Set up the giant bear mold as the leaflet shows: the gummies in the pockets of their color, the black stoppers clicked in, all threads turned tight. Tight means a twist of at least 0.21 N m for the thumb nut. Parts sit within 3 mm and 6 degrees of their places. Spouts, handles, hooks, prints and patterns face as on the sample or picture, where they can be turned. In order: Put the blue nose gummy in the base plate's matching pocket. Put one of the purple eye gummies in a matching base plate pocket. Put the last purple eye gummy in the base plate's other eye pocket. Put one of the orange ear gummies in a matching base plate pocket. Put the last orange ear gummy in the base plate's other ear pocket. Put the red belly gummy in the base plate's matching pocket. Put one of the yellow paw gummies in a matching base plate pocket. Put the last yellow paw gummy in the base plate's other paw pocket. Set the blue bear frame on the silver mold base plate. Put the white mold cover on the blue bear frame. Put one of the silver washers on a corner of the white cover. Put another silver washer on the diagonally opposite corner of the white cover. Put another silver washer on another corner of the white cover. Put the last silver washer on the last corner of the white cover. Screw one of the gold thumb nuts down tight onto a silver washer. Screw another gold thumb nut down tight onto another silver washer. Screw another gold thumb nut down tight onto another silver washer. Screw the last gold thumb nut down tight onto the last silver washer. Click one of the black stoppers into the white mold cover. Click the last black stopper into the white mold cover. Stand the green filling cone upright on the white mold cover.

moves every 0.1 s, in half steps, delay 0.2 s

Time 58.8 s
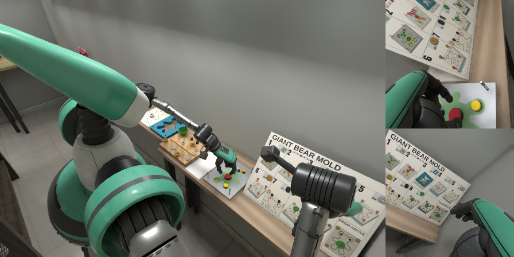C537 R561611315500600500583500555096t515488623i521606624m504606625r487607622l472604602e511626254 L529681414500600499401501517018t515476624i515430625m507456569r490460562l478460557e436613468

L502504608500480500500m500501504r500500502l501500501
L503512602500478500500r500500502l501500501
L500530594501478501500r500500502
L501546579501478501500l500501501
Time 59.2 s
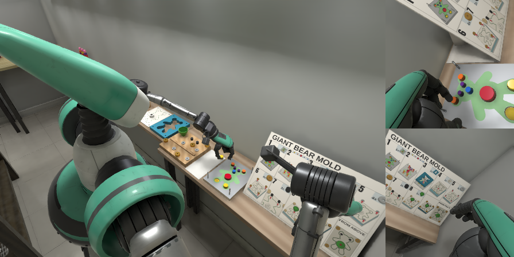C537 R561611315500600500583500555096t515488623i521606624m504606625r487607622l472604602e512626254 L530681436501600499400501502018t515476624i515430625m506457573r490460564l478460558e429612470

L500556554500482500500
L500552527500488500500e506518495
L500534508501494499500
hold
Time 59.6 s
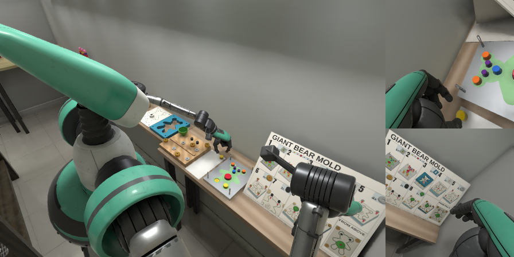C537 R561611315500600500583500555096t515488623i521606624m504606625r487607622l472604602e512626254 L530690450500600499401500489018t515476624i515430625m506457574r490460566l478461559e428616470

L500502497
hold
hold
L500514500
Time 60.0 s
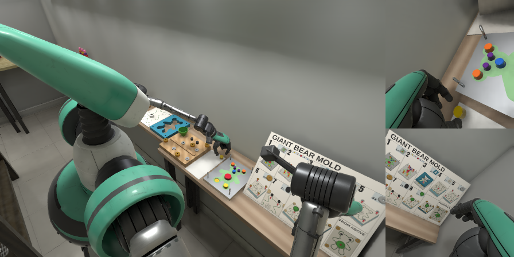C537 R561611315500600500583500555096t515488623i521606624m504606625r487607622l472604602e512626254 L530693450500600500401500487018t515476624i515430625m506457574r490460566l478461559e428616470

L500528500t500498500i500503500
L500526500t500496500i500505500
L500512500t500496500i500505500
Lt500496500i500506500
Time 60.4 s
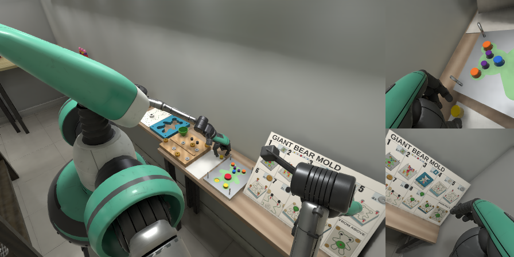C537 R561611315500600500583500555096t515488623i521606624m504606625r487607622l472604602e512626254 L530697450500600500401500487015t515475624i515432626m506457574r490460566l478461559e429618469

Lt500496500i500506500
Li500506500
Lt500499500
Lt501497499i501505498
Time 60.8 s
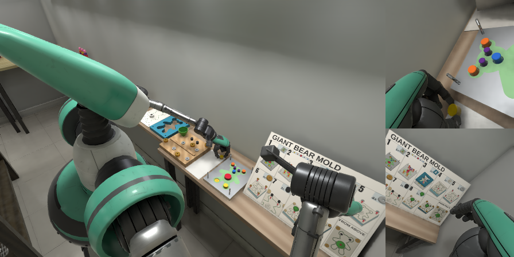C537 R561611315500600500583500555096t515488623i521606624m504606625r487607622l472604602e512626254 L530698450501600500401500487009t515471624i515437626m506457574r490460566l478461559e429619469

Lt501493498i501508497m500500497r500500497l501500497
Li501506498
L500496500t500491498i501507498m500500497
L499474496m500500497r500500497l501500497
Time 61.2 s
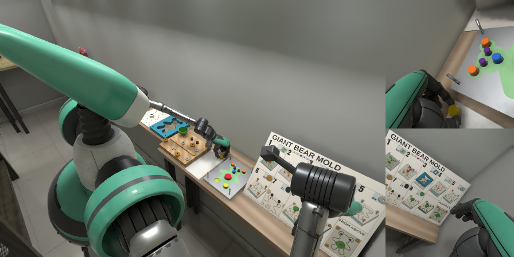C537 R561611315500600500583500555096t515488623i521606624m504606625r487607622l472604602e512626254 L530698450501600500401500487008t515471624i516439625m506457573r490460564l479461558e429618469

L497452487m500500497
L487446453t501493498m500500497r500500497
L478458415499500501500m500500497r500499497l500499498e496488504
L472474394e509498498
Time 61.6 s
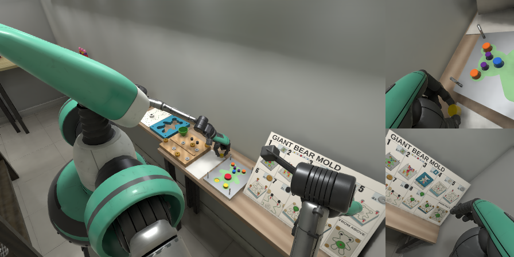C537 R561611315500600500583500555096t515488623i521606624m504606625r487607622l472604602e512626254 L530691449501600500401501487007t515470624i515439625m506456569r491460561l479461555e427616470

L473490388m500500497e517508493
L471502384e525520489
L474506389m500499498r499499499l500499499e531524483
L478522415e528528483
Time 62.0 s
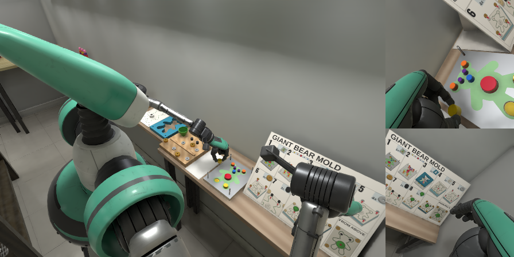C537 R561611315500600500583500555096t515488623i521606624m504606625r487607622l472604602e511626254 L524687427500600499401500487008t515470624i515439625m506456566r491459559l479460553e430617469

L486532445e521526484
L492530475
hold
hold
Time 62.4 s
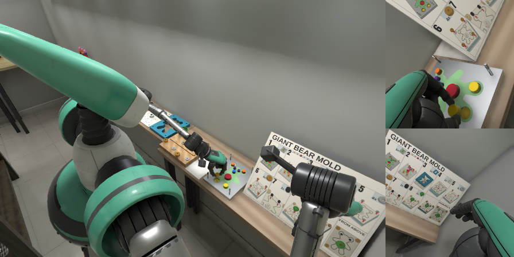C537 R561611315500600500583500555096t515488623i521606624m504606625r487607622l472604602e512626254 L520692411500600499401500487008t515470624i515439625m507455564r490459558l479459552e434622466

L500500500
hold
L501502499
L503508500
L501512501
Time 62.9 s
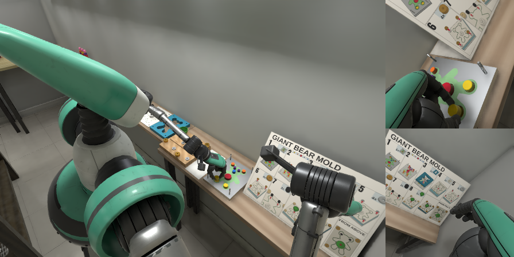C537 R561611315500600500583500555096t515488623i521606624m504606625r487607622l472604602e512626254 L520692411500600499401500487008t515470624i515439625m507455564r490459558l479459552e435623466

L500514500
L499510499
hold
L500502500
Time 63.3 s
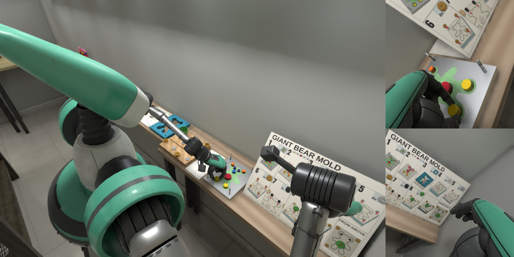C537 R561611315500600500583500555096t515488623i521606624m504606625r487607622l472604602e512626254 L521695412500600499401500487008t515470624i515439625m507455564r490459558l479459552e435624465

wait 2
Lt501494499i501505499
Lt500498500i500502500
L500500500t500501500i500499500
Lt500501500i500498500
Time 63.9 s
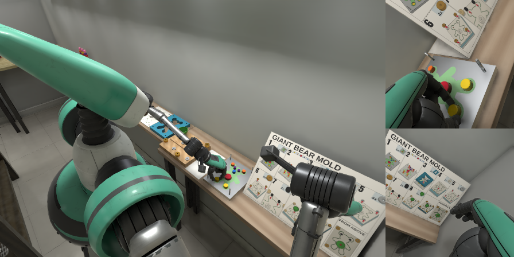C537 R561611315500600500583500555096t515488623i521606624m504606625r487607622l472604602e512626254 L521695411500600499401500487009t515471624i516439625m507455564r490459558l479459552e435624465

Lt500502500i500498500
Lt500502500i499497500
Lt500502500
Li499496500
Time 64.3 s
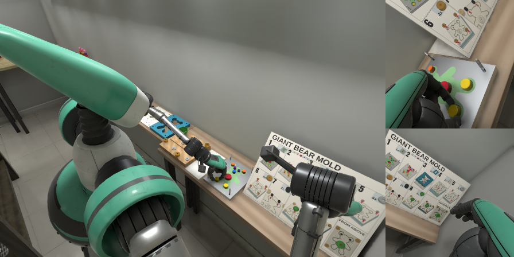C537 R561611315500600500583500555096t515488623i521606624m504606625r487607622l472604602e512626254 L521695411500600499401500487011t515473624i516438625m507455564r490459558l479459552e435624465

Lt500499500
Li500497500
L500496500
L499472501500498500500
L495446507500496500500i500498500m500500502r500500502l500501501
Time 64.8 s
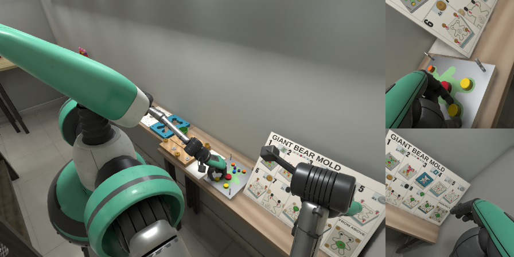C537 R561611315500600500583500555096t515488623i521606624m504606625r487607622l472604602e512626254 L521695411500600499401500487013t515474624i515435625m507455564r490459558l479459552e435624465

L480426526500490500500i500499500r500500503l500502503
L462426547500486500500t500503500i500497500m500503505r500500504l500502505e449456530
L442442570500484500500t500509500i500492500m500501504r500500502e422456532
L433466584500484500500t500514500i500487500r500500502l501500503e404464527
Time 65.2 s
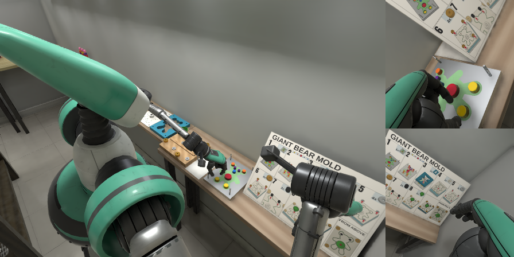C537 R561611315500600500583500555096t515488623i521606624m504606625r487607622l472604602e512626254 L518684415500600499402500482014t515473624i515433625m507455566r490459560l478460554e429618469

L427486592500486500500t500517500i500483500m500499505r500500502
L427494592501486501500t500513500l501500502
L425500593500486503500r500500502l500500502
L428500594499486501500r500500502
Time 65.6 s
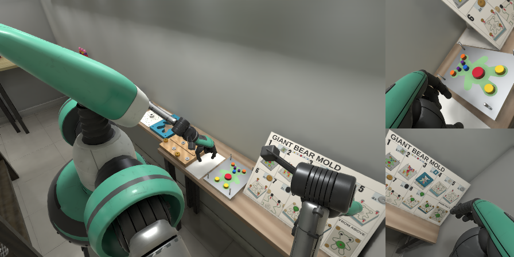C537 R561611315500600500583500555096t515488623i521606624m504606625r487607622l472604602e511626254 L505678432501600499404501472036t515488624i515417625m507457572r490459563l479461558e408612473

L427500592500486500500i500499500
L427500592501486501500r500501501
L427500592501486501500r500501501
L427500592500486500500
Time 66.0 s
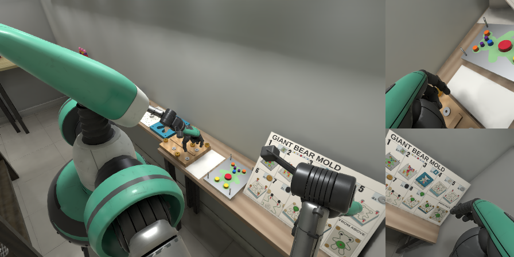C537 R561611315500600500583500555096t515488623i521606624m504606625r487607622l472604602e511626254 L490678450501600499407500463044t515494624i515413625m507456574r490459565l479461560e386607470

L427500592500486500500
L427500592500486500500
L428500594500484500500
L428500594500486500500e449488467
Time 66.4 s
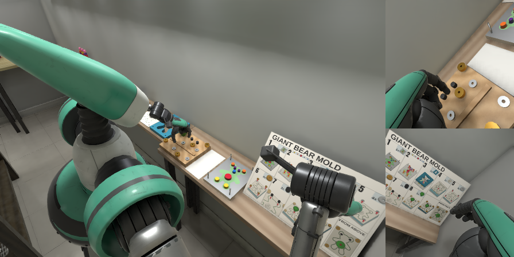C537 R561611315500600500583500555096t515488623i521606624m504606625r487607622l472604602e511626254 L476678469501600499411500454044t515494624i515413625m507456574r490460566l479461560e371602463

L427500592500486500500e458492468
L428502591500486500500e463494471
L428506591501484501500
L431516588501484501500
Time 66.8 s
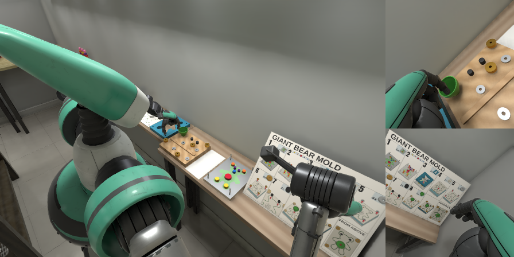C537 R561611315500600500583500555096t515488623i521606624m504606625r487607622l472604602e512626254 L461678488501600499417501445044t515494624i515413625m507456574r490460566l479461560e361599457

L437534580500484500500
L446552569500486500500
L463564546500488500500
L480564523501490501500
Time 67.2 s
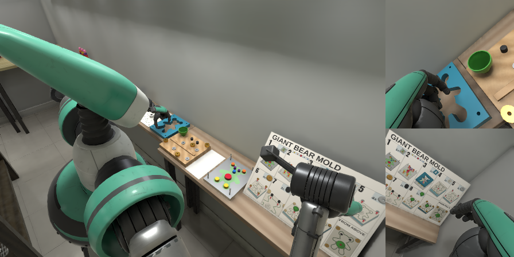C537 R561611315500600500583500555096t515488623i521606624m504606625r487607622l472604602e512626254 L448683505501600499423500436044t515494624i515413625m507456574r490460566l479461560e360599456

L495540507
L499516501
hold
hold
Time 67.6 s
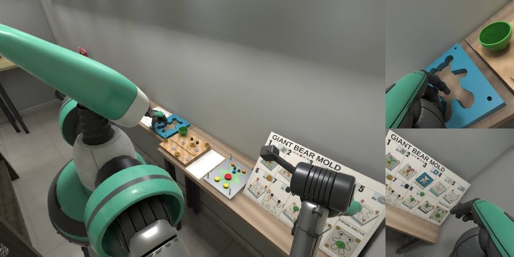C537 R561611315500600500583500555096t515488623i521606624m504606625r487607622l472604602e512626254 L444693510501600499427500432044t515494624i515413625m507456574r490460566l479461560e363600458

hold
L500508500
L500520500
L499526499
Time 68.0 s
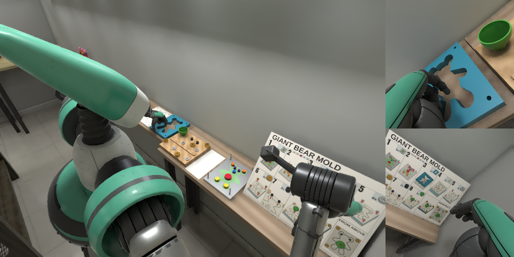C537 R561611315500600500583500555096t515488623i521606624m504606625r487607622l472604602e512626254 L444693510501600500427500432044t515494624i515413625m507456574r490460566l479461560e363600458

L500524500
L501516499
hold
hold
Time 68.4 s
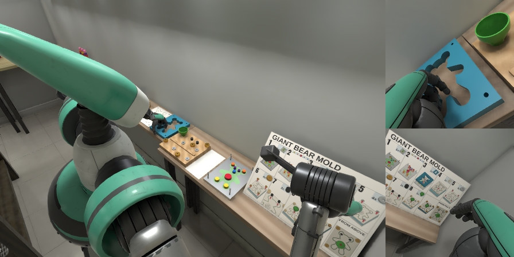C537 R561611315500600500583500555096t515488623i521606624m504606625r487607622l472604602e512626254 L444698510501600499427500432044t515494624i515413625m507456574r490460566l479461560e365601460

Lt500498500i500504500
Lt500496500i500506500
Lt500496500
Lt500496500i500505500
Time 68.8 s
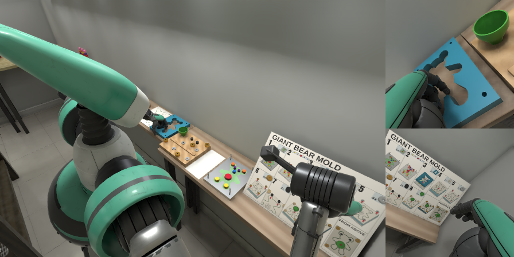C537 R561611315500600500583500555096t515488623i521606624m504606625r487607622l472604602e512626254 L444699510501600499427500432042t515493624i515415625m507456574r490460566l479461560e365601460

Lt500496500i500505500
Lt500496500i500505500
Lt500496500i500501500
Lt500501500
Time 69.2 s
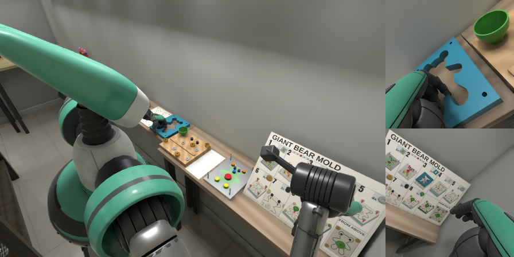C537 R561611315500600500583500555096t515488623i521606624m504606625r487607622l472604602e512626254 L444699510501600500427500432034t515488624i515421625m507456574r490460566l479461560e365601460

Lt501490499i501511499m500500499r500500499l500500499
Lt502480497i502522496m500500497r500500497l501500497
L499498501t502471494i503529493
L499486501m500500497r500500497
L499468501t502470493i503529492m500500497r500500497l501499497
L501450499m500500497
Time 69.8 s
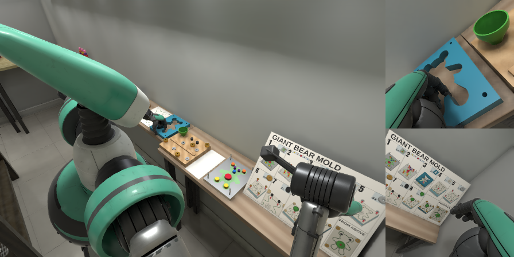C537 R561611315500600500583500555096t515488623i521606624m504606625r487607622l472604602e512626254 L444698510500600499427500432030t515486624i515423625m507456571r490460563l479461557e365601459

L501444499m500500497r500500497
L501454499i504530492m500500497r500499497l500500498
hold
Lm500500497r500499497l500500498
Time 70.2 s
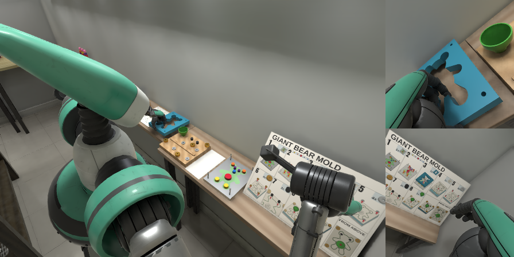C537 R561611315500600500583500555096t515488623i521606624m504606625r487607622l472604602e512626254 L444689510500600499427499432030t515485624i514423625m507456567r490460559l479460554e362599457

hold
hold
Lm500499498r499499499l500499499
L499496499502500496500
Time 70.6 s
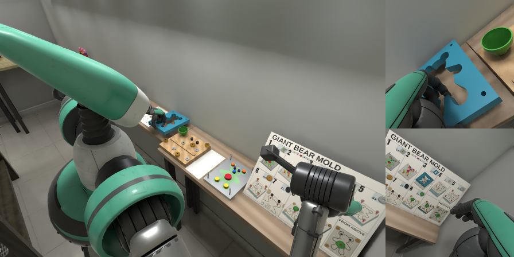C537 R561611315500600500583500555096t515488623i521606624m504606625r487607622l472604602e512626254 L444689510500600499427499432030t515484624i514423625m507456564r490459557l479460552e362599457

L500494500
L499494501
hold
hold
